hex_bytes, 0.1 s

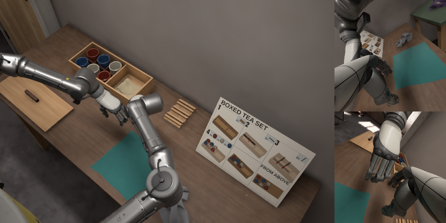R -153 1151 764, -1 100 2, -57 -2 82, 64, tips 12 11 134, 25 91 136, 7 91 135, -11 91 131. L -260 1153 748, 1 100 -1, -91 1 41, 66, tips 12 -10 134, 25 -92 135, 7 -92 135, -11 -93 132. Base. Camera 1300, -2 83 56, 100 2 0

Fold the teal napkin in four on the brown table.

7F97468117FA7FE8A65BD8008008008008008008008008008008008008338098258177F974F596800800800800800800800800800800800800800800800
